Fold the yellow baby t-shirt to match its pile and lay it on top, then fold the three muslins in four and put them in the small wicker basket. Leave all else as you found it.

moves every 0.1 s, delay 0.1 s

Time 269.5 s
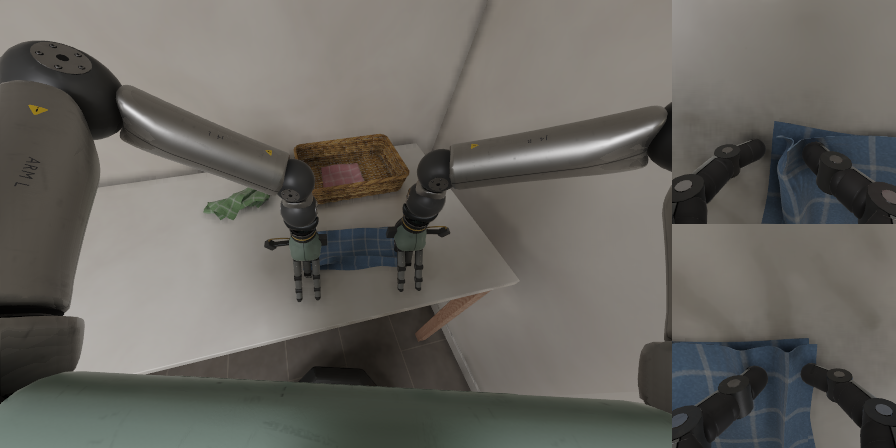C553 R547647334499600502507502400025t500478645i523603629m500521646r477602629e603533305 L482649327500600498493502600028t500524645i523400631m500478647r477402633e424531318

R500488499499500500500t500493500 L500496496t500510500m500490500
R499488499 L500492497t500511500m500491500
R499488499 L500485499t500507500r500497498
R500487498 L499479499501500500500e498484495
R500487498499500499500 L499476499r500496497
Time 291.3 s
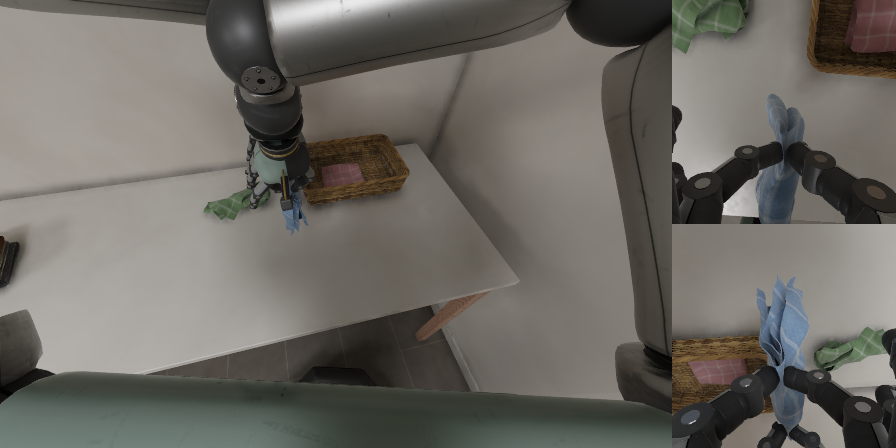C553 R475586341491593535403500475000t500487644i523577645m500505644r477578645e552501302 L469586365497599511597500525000t500511643i523420645m500493644r477416643e422498302

R495495500501499501500 L494495500
L502499499500500501500
hold
L502499499
hold
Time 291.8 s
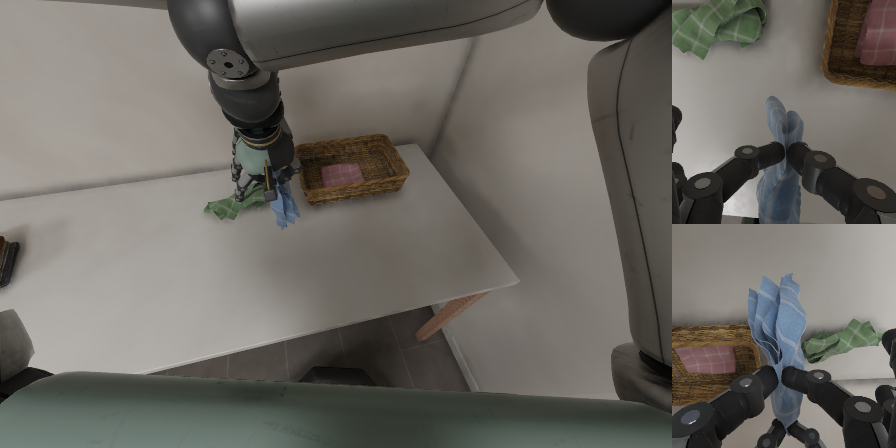C553 R470583342490593536404500473000t500487644i523577645m500505644r477578645e548501301 L464583366497599511596500527000t500511643i523420645m500493644r477416643e419497299

hold
R501500498
hold
hold
hold
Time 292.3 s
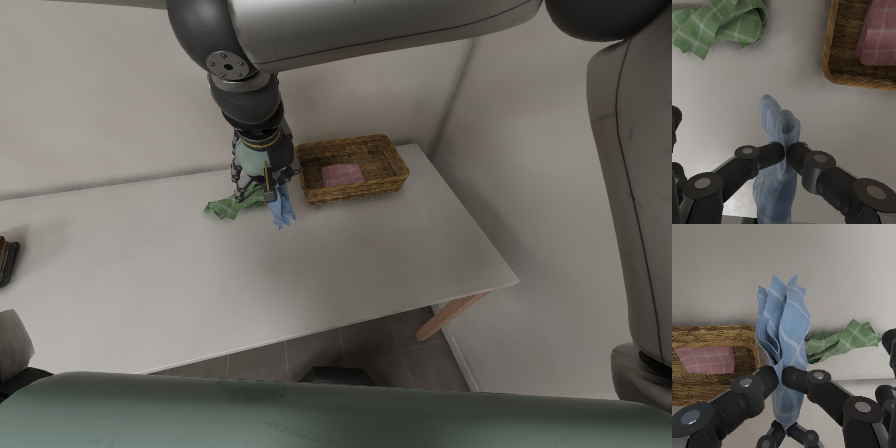C553 R470583342490593536404500473000t500487644i523577645m500505644r477578645e548501301 L464583366497599511596500527000t500511643i523420645m500493644r477416643e419497300

hold
hold
hold
R501499499
hold
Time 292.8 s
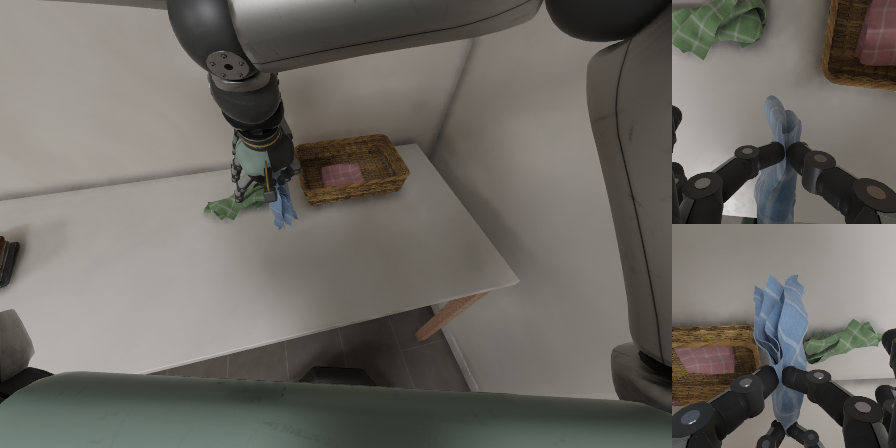C553 R470583342490593536404500473000t500487644i523577645m500505644r477578645e548501301 L464583366497599511596500527000t500511643i523420645m500493644r477416643e419497300

B501500500
B507499499
B515496498
B525494497
B533493496
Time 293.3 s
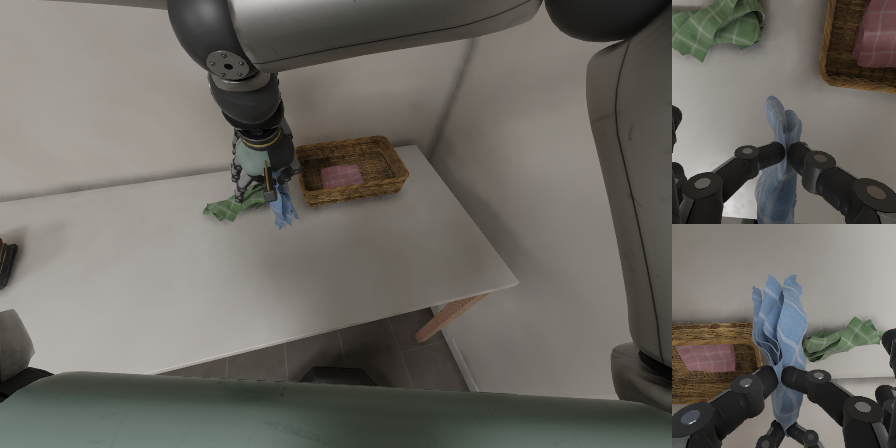C553 R470583342490592537404500473000t500487644i523577645m500505644r477578645e549501302 L464583366497599512596500527000t500511643i523420645m500493644r477416643e420497301

B540492495
B545490494
B548489494
B550489494
B551489494
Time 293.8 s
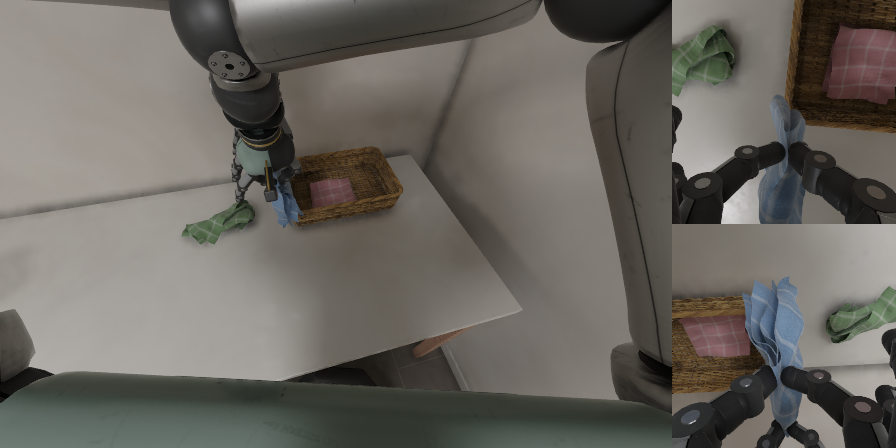C553 R470584342490593536404500473000t500487644i523577645m500505644r477578645e548501301 L464583366497599511596500527000t500511643i523420645m500493644r477416643e420497300

B551488493
B549489493
B543490494
B538492495
L500497496501500500500 B531493496
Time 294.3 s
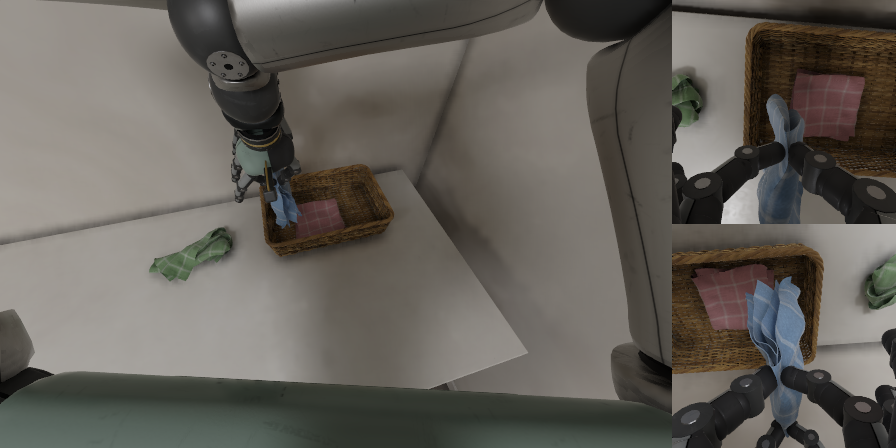C553 R470584342490593536404500473000t500487644i523577645m500505644r477578645e548501300 L464584365497599511596500527000t500511643i523420645m500493644r477416643e419497299

B524495497
B516496498
hold
hold
hold
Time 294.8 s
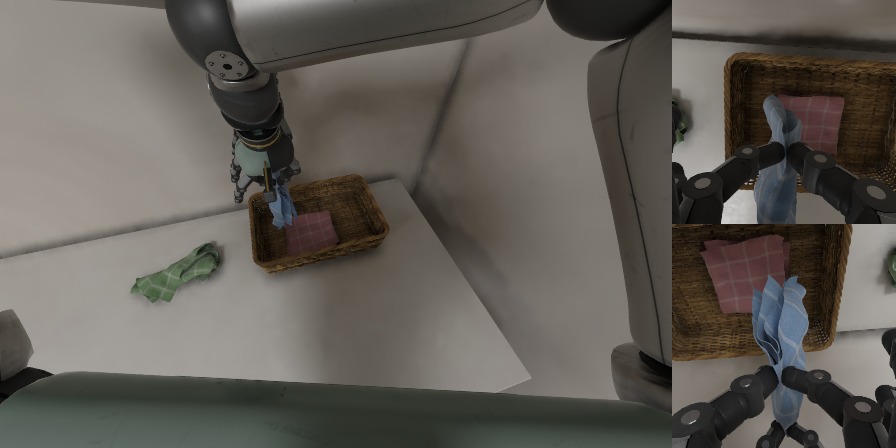C553 R470584341490593536404500473000t500487644i523577645m500505644r477578645e548500299 L463583365497599511596500527000t500511643i523420645m500493644r477416643e418497298

hold
hold
hold
hold
hold
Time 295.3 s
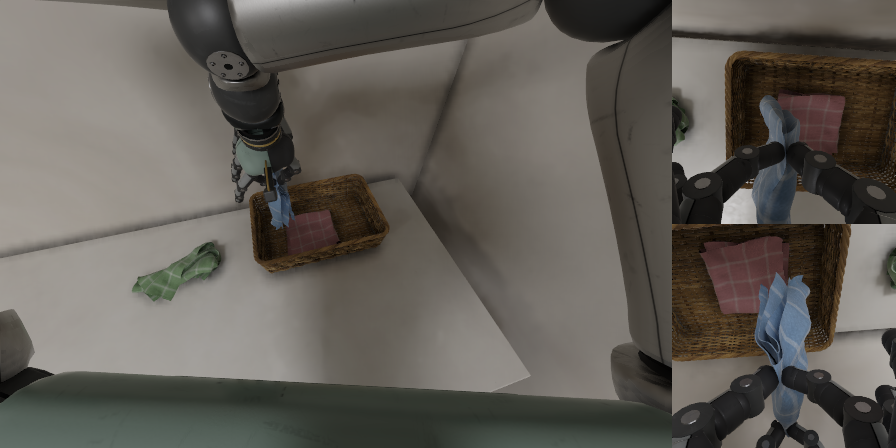C553 R470584342490593536404500473000t500487644i523577645m500505644r477578645e548501301 L464583366497599512596500527000t500511643i523420645m500493644r477416643e419497300

hold
hold
hold
hold
hold
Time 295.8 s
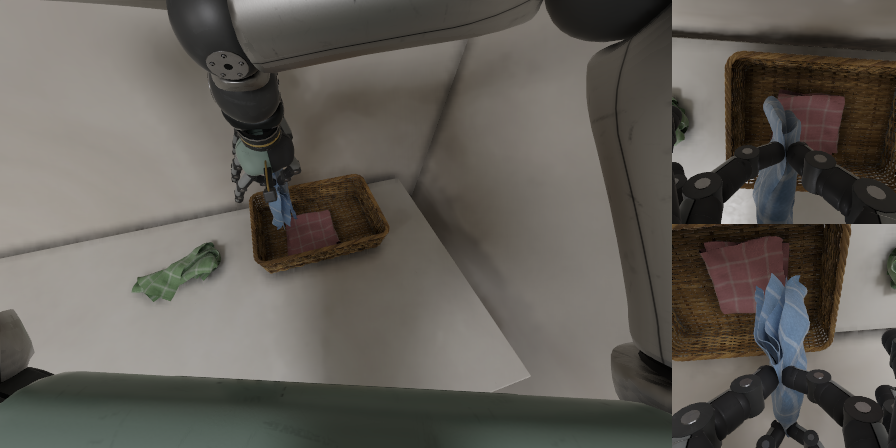C553 R470583342490593536404500473000t500487644i523577645m500505644r477578645e548501301 L464583366497599512596500527000t500511643i523420645m500493644r477416643e419497300

hold
hold
hold
hold
hold
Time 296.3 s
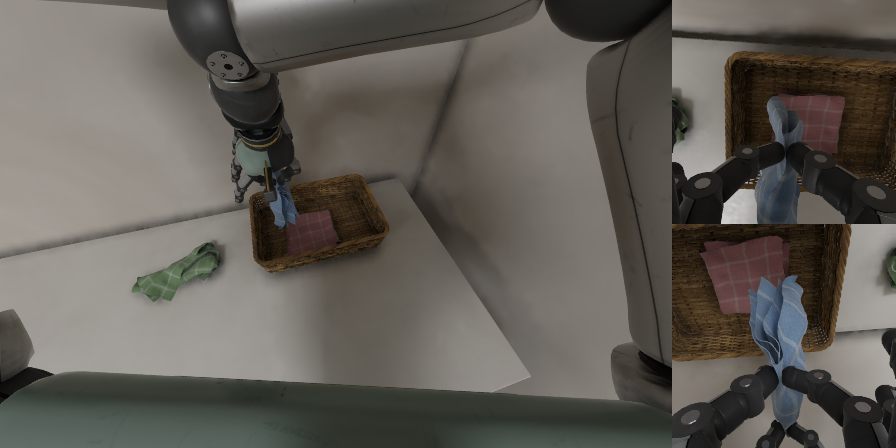C553 R470583342490593536404500473000t500487644i523577645m500505644r477578645e548501301 L464583366497599512596500527000t500511643i523420645m500493644r477416643e419497300

hold
hold
hold
hold
hold
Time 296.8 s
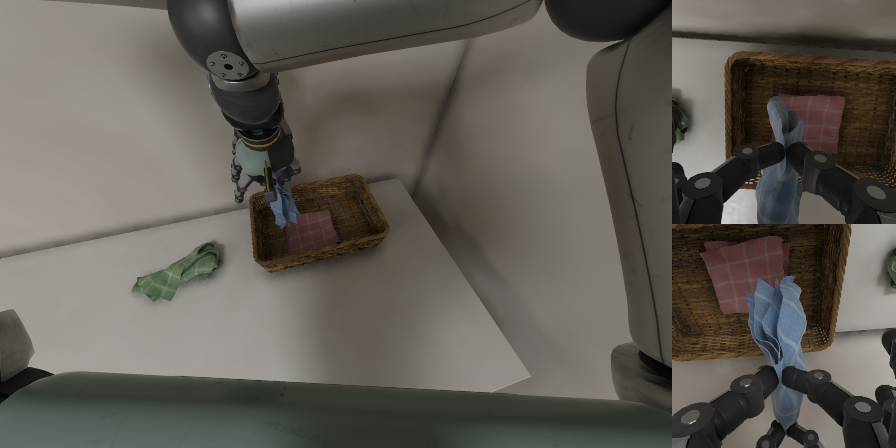C553 R470583342490593536404500473000t500487644i523577645m500505644r477578645e548501301 L464583366497599512596500527000t500511643i523420645m500493644r477416643e419497300

hold
hold
hold
hold
hold
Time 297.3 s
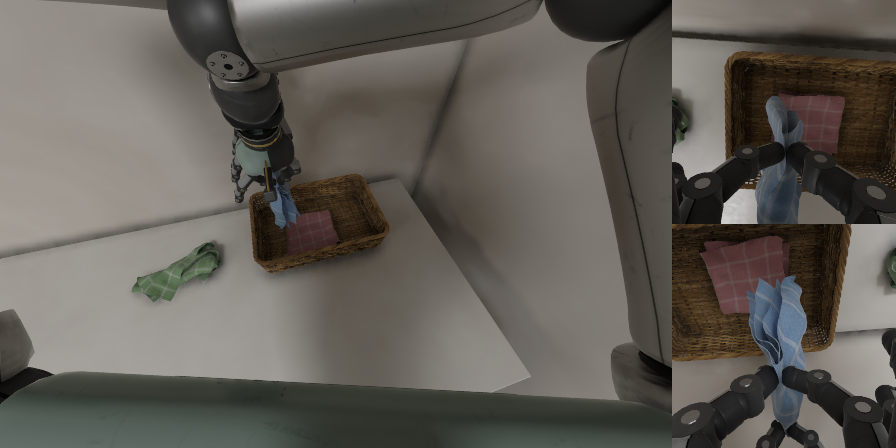C553 R470583342490593536404500473000t500487644i523577645m500505644r477578645e548501301 L464583366497599512596500527000t500511643i523420645m500493644r477416643e419497300

hold
hold
hold
hold
hold
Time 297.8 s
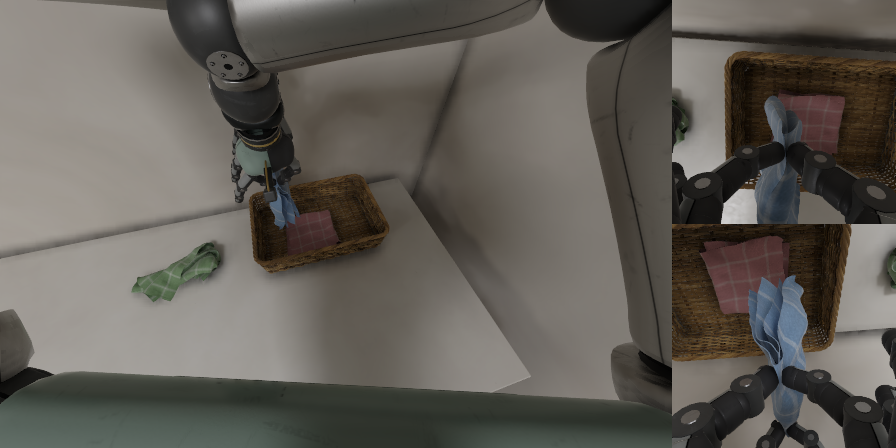C553 R470583342490593536404500473000t500487644i523577645m500505644r477578645e548501301 L464583366497599512596500527000t500511643i523420645m500493644r477416643e419497300

hold
hold
hold
hold
R498510498499500500500 L498510497499500500500
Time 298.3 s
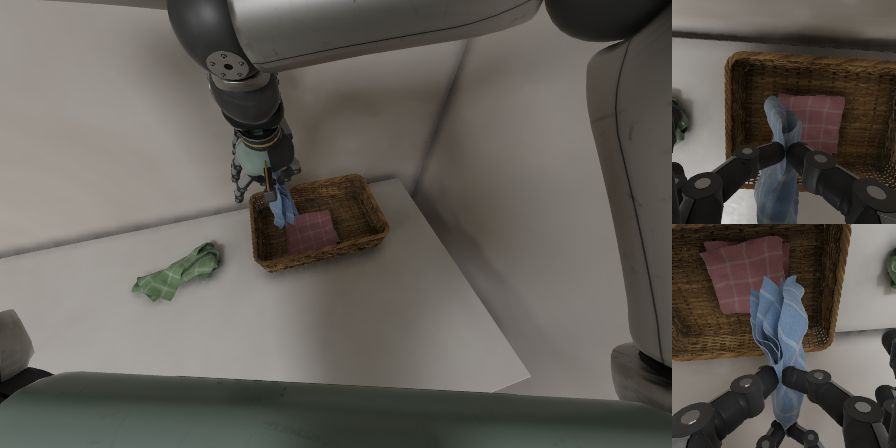C553 R470583342490593536404500473000t500487644i523577645m500505644r477578645e548501301 L464583366497599512596500527000t500511643i523420645m500493644r477416643e419497300

R494520496498500500500 L494520496498500500500
R492524496498500499500 L492525497498500499500
R492524497498500499500 L491525497498500499500
R493524496498500500500 L492524496498500500500
R494522496498500500500 L493523496498500500500
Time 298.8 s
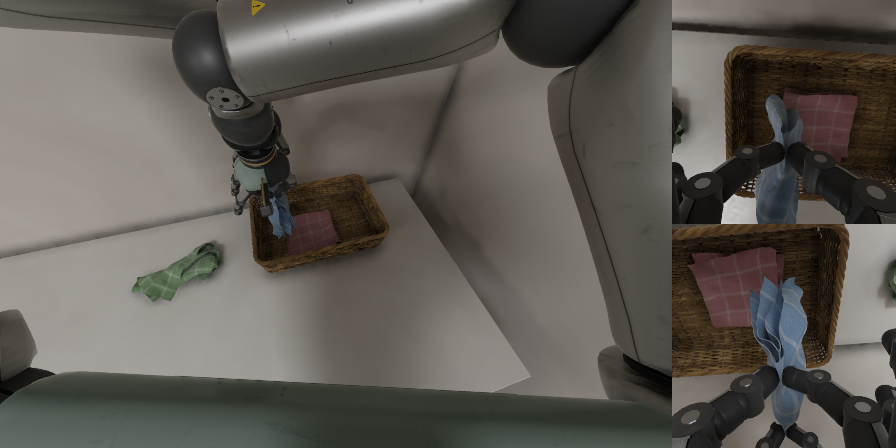C553 R467594341491594533404500473000t500487644i523577645m500505644r477578645e543506303 L460594364498600508596500527000t500511643i523420645m500493644r477416643e415502302

R494523495498500500500 L494523495
R494523496498500500500 L494523496498500500500
R498520498498500500500 L498520498e496519510
R502517499 L502517499499500500500
R505514500499500501500e502507504 L505515500499500501500
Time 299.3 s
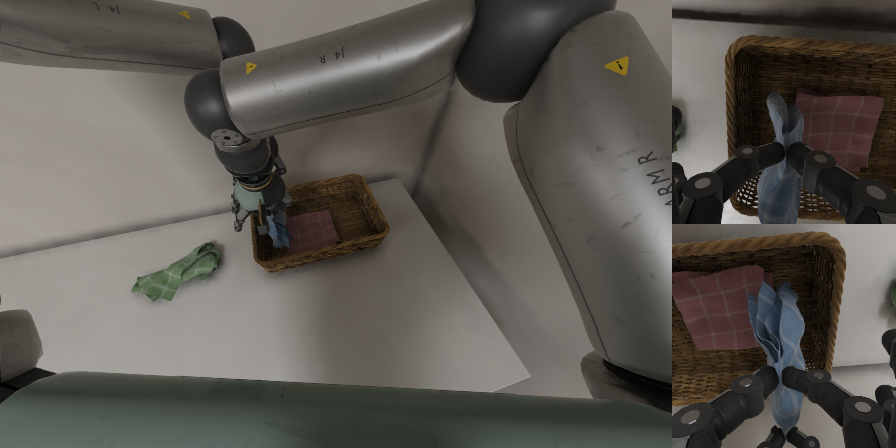C553 R464606339491595529404500473000t500487644i523577645m500505644r477578645e539514307 L457606363498600505596501527000t500511643i523420645m500493644r477416643e412509306

R507514500 L507514500499500501500
R511511501499500502500 L511511501499500501500
R515509503498500502500 L515508503499499502500
R518508504498500502500 L518508504498500502500
R519507504499500502500 L519508504499500502500
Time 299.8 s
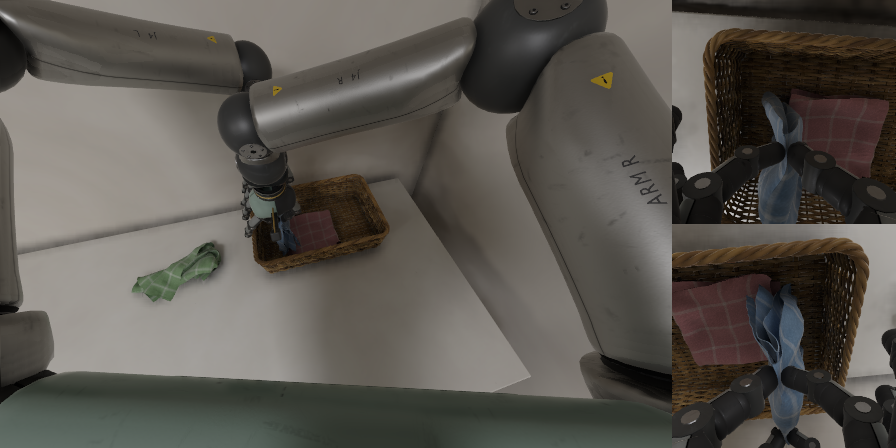C553 R468614340489596527404497473000t500487644i523577645m500505644r477578645e544518310 L461614364496600502596503527000t500511643i523420645m500493644r477416643e418514310

R518506504499500502500 L518507504499500502500
R517507503499500502500 L517507503499500502500
R517509503499500503500 L516508503499500502500
R516511504499500503500 L516510503499500503500
R516512504498500503500 L517511503499500503500
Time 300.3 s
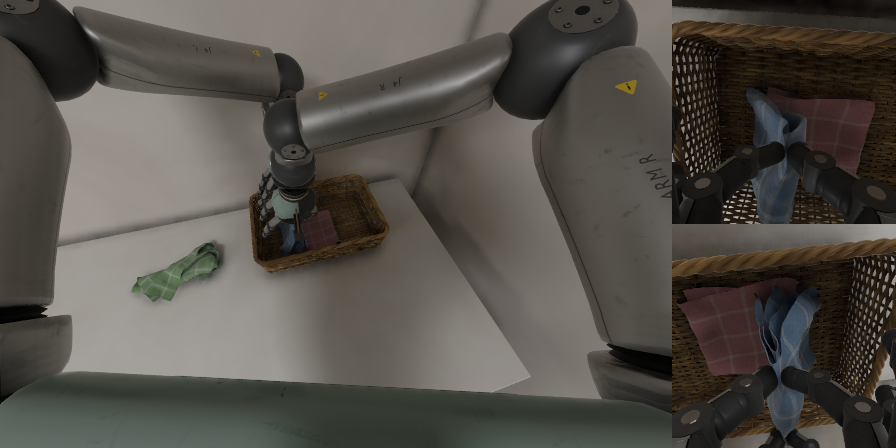C553 R477618343485596525404492473000t500487644i523577645m500505644r477578645e555521312 L470618367492600499596507527000t500511643i523420645m500493644r477416643e429518315

R517511504e518507503 L517512503499500503500
R517511504499500503500e518506502 L516512503499500503500
R516511503499499503500e519508502 L516512503499500502500
R516511503499499503500 L516511503499500502500
R515511503499500503500 L515511503499500503500
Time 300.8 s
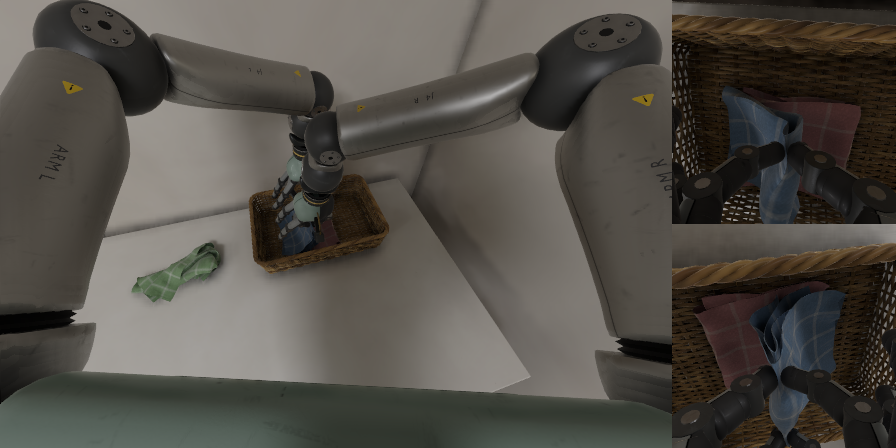C553 R485625345480596522405487473000t500487644i523577645m500505644r477578645e565525314 L479625369487599497595513527000t500511643i523420645m500493644r477416643e443524318

R513511503499500503500 L513511502500500503500
R511511502499500502500 L511511501500500502500
R510512502499500502500 L510511502499500502500
R509512502499500503500 L509512502499500503500
R510512502500500503500 L510512502500500503500
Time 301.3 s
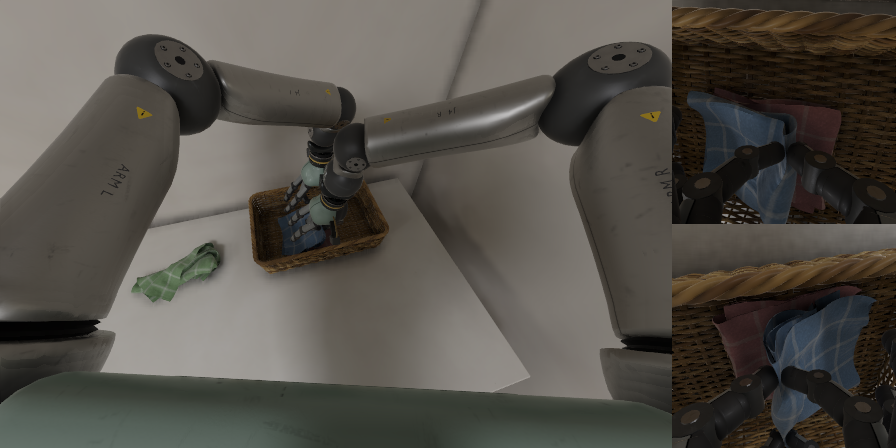C553 R492632347476595520405482473000t500487644i523577645m500505644r477578645e574531314 L485632371482598495595518526000t500511643i523420645m500493644r477416643e456531319

R510511502500500503500 L510511501500500503500
R510512502499500503500 L509512501499500503500
R509510502 L508511501
R505507500500500501500 L506506500500500501500
R501501499500500501500 L501501499
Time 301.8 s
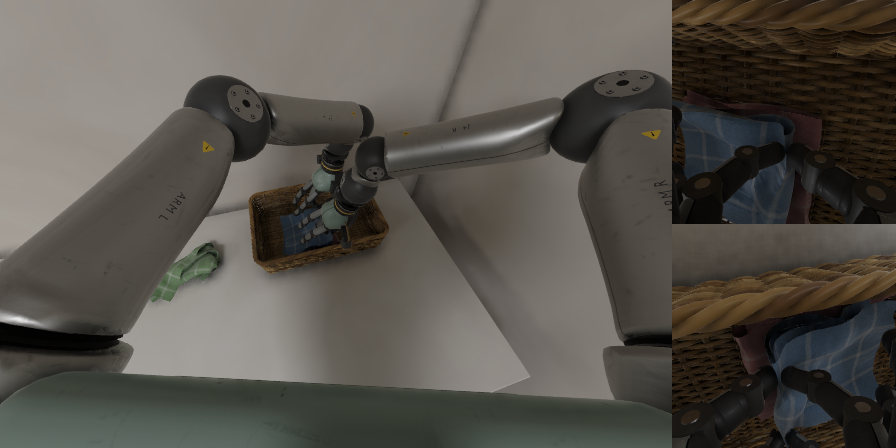C553 R497639349471594519406476474000t500487644i523577645m500505644r477578645e581536314 L490639373477597493594524526000t500511643i523420645m500493644r477416643e468539318

R499499499
hold
R499499499
hold
R500499499 L500500498
R503502500498500499500 L502502499
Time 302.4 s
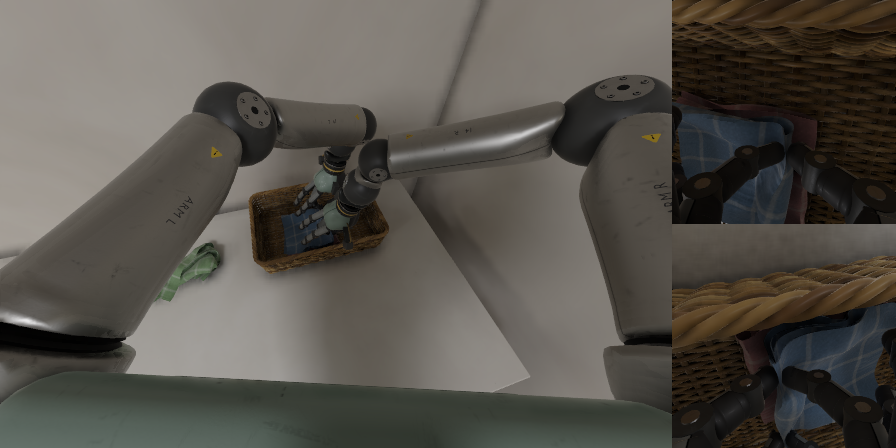C553 R497640349470594518407476474000t500487644i523577645m500505644r477578645e582537314 L491639373477597494593524526000t500511643i523420645m500493644r477416643e469540318

R506504501497499499500i500501500 L505504500r500495497
R505503501499499497500t500504498i500507497m500496498r500506497 L505504500501500498500t500497499i500494497m500505498
R504501501501500495500t500496500i500517490m500508501r500514492e487495502 L503501499501500495500t500506501i500484490m500494501r500490493
R502499500502500494500t500490501i500517489m500516502r500523485 L501499499502500494500t500512502i500484490m500486502r500488491
R501499499502500493500t500488501i500514491m500517502 L501498499502500494500t500513501i500488491m500484502
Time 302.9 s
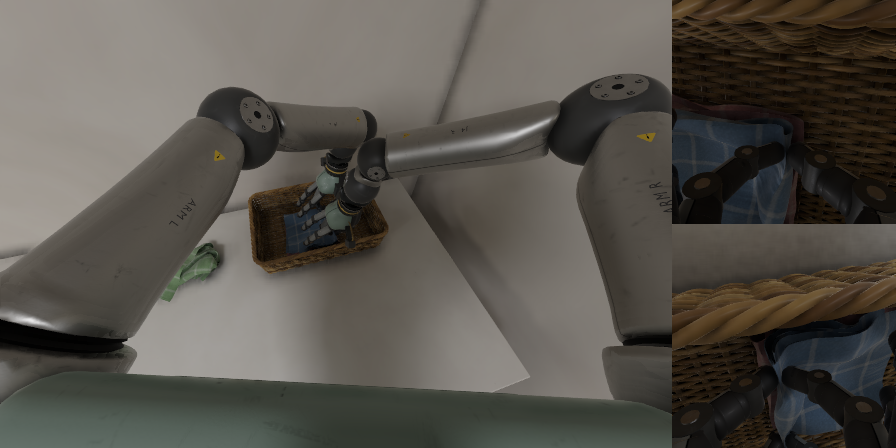C553 R500641349474595517406479473001t500487644i523584642m500506644r477583643e579536314 L493641373480598494594521526001t500511643i523414642m500493645r477411640e468541318

R502500499501500493500t500491501i500512491m500512502r500512491 L502499499502500494500i500490492m500489501r500491493
R503499500502500494500m500505501 L502500500502500493500t500505500i500493494
R503499500502500494500 L502500500502500493500
R503500500502501494500r500501499 L503499500501500494500r500496497
R505500501501500496500 L506499500501500496500r500496496
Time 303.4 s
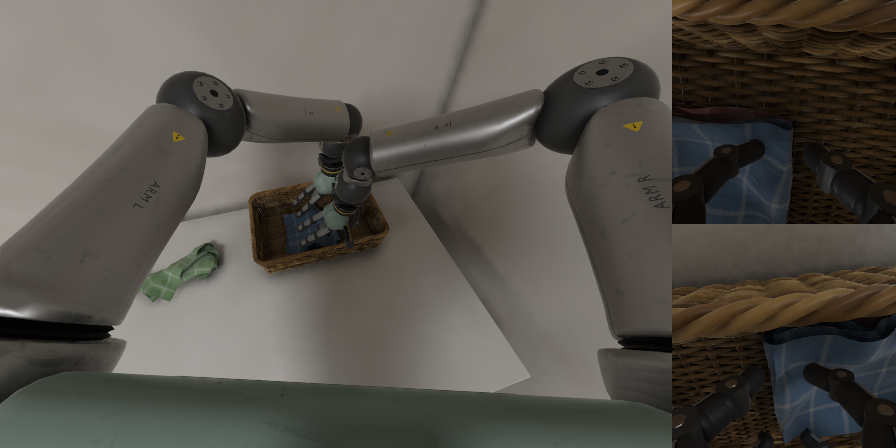C553 R502641350486597520404491473028t500476645i523602630m500522647r477602630e573533315 L495641374492600498596509527028t500524645i523398630m500478646r477402633e458538320

R509500501501500497500 L508499501501500497500
R511500502 L510500501
R511500502500500498500 L511500501501500498500
R510500502500500498500 L511500501
R510500502501500498500 L510500501500500498500
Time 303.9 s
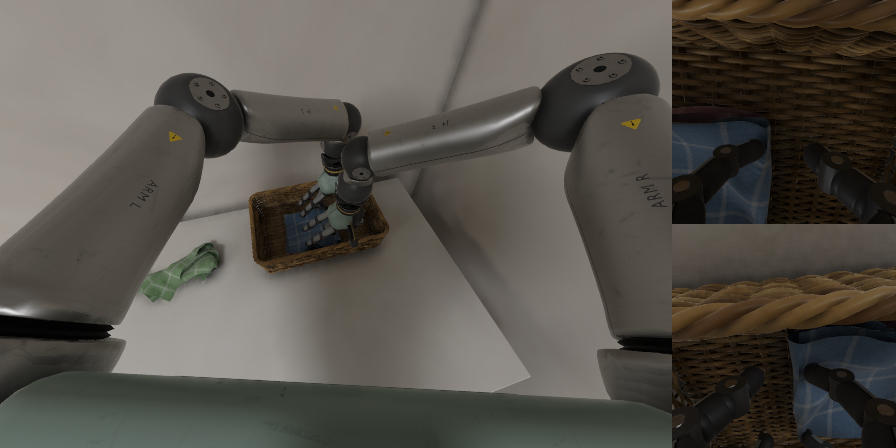C553 R506641351491597521404497473029t500476645i523602630m500522647r477602629e573532315 L500641375497600499596503527028t500524645i523398629m500478646r477398629e458539321

R510500502 L510500501500500498500
R509499502501500498500 L509498502501500498500
R505492500 L505491500501500498500
R501483499500500498500e494488498 L500483498501500498500
R498479498501500497500 L497479498501500498500
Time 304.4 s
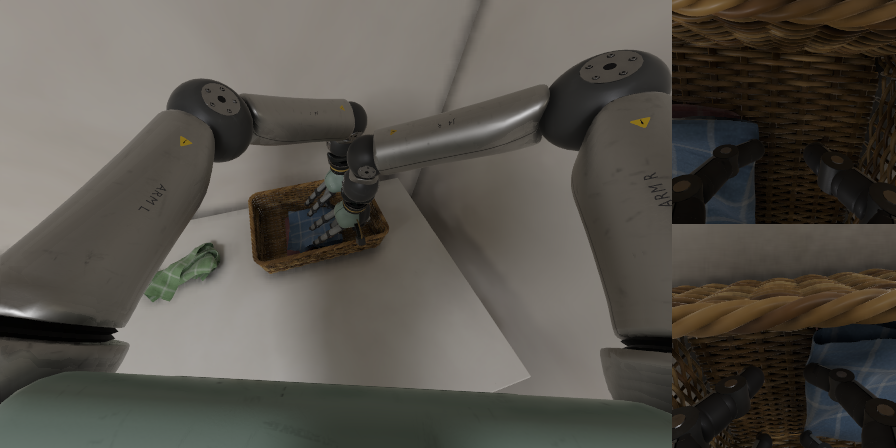C553 R511640352494597522404500473029t500476645i523602630m500522647r477602629e574531314 L505640376501600500596499527028t500524645i523398629m500478646r477398629e460540320

R498479498501500497500 L497479498501500498500
R498480498500500498500 L497480498501500498500
R498479498501500498500m500501500 L497480498501500498500t500501500m500499500
R496478495502500498500 L496477495502500498500
R492474493504500499500 L492474492503500498500
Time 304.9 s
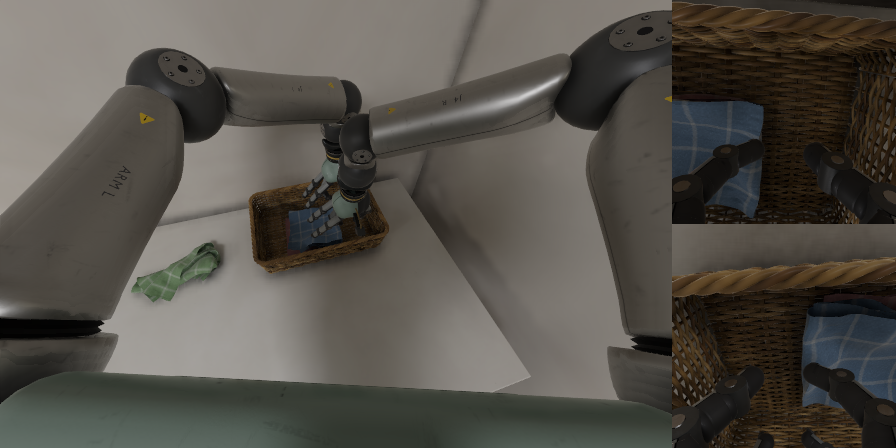C553 R511629352498597523404505473029t500476645i523602630m500522647r477602629e572523312 L504630376504600502596495527029t500524645i523398629m500478646r477398629e454532320

R490473490504500499500 L490472490504500498500
R491472490504500498500e491481493 L490472490504499499500
R491473491504500498500e490481493 L491473491504499499500
R492476492504499499500e492484493 L492475492504500499500
R495485494e496491496 L495485494
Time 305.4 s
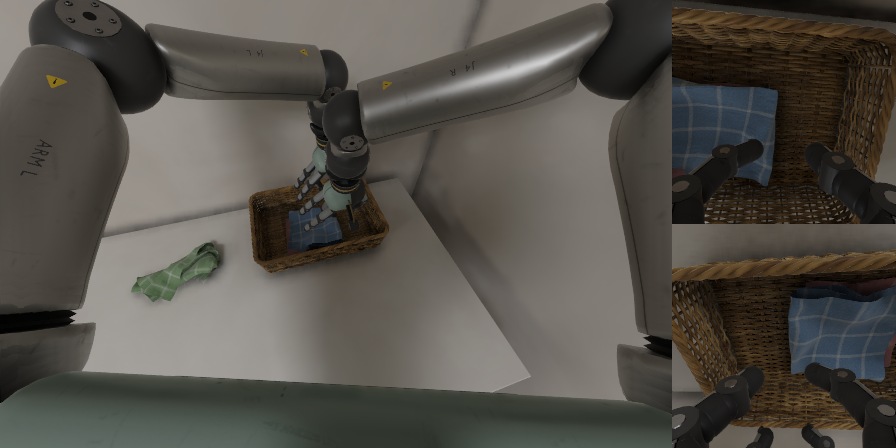C553 R506615349501595530404509473029t500476645i523602630m500523647r477602629e569513309 L499615372507599510596490527030t500525645i523398629m500477646r477398629e440521318

R499494497501500500500e498498499
L501499500
R501500500
L500499499
hold
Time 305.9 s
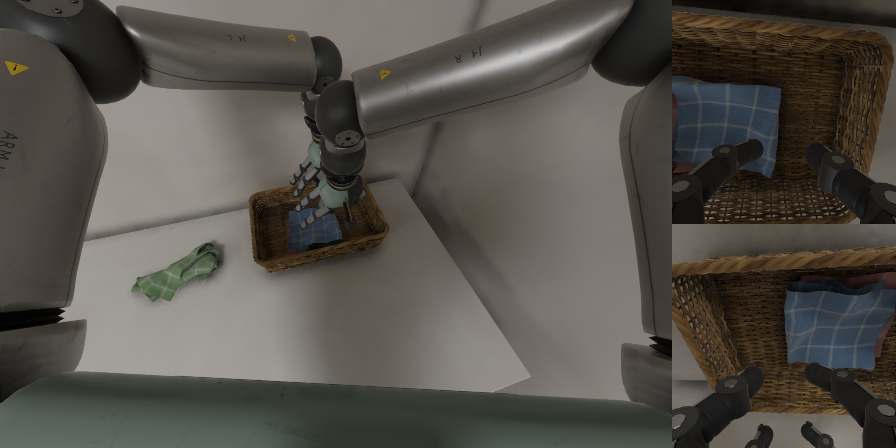C553 R505611347501595533404510473029t500476645i523602630m500523647r477602629e568510307 L498611371508599511596490527030t500525645i523398629m500477646r477398629e437519316

B499502501
B497508503
B493516506
B488525509
B484534513
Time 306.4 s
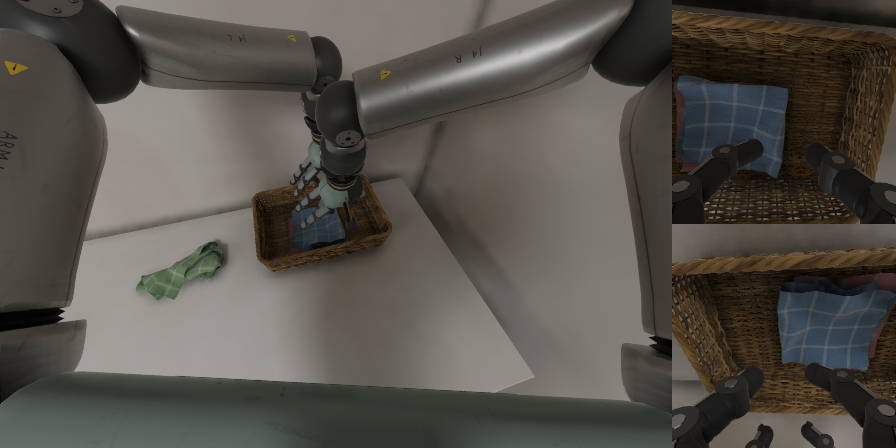C553 R504611347500595533404510473029t500476645i523602630m500523647r477602629e567510307 L498611371507599511596490527030t500525645i523398629m500477646r477398629e436518316

B481541516
B478547519
B475552520
B474555521
B472558523
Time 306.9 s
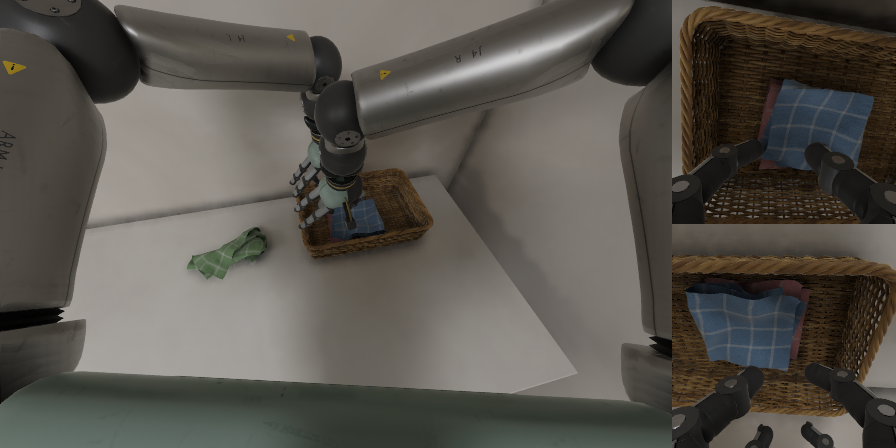C553 R505611347501595533404510473029t500476645i523602630m500523647r477602629e568510307 L498611371507599511596490527030t500525645i523398629m500477646r477398629e437518316

B471561525
B470562525
B470562524
B472559523
B473557523
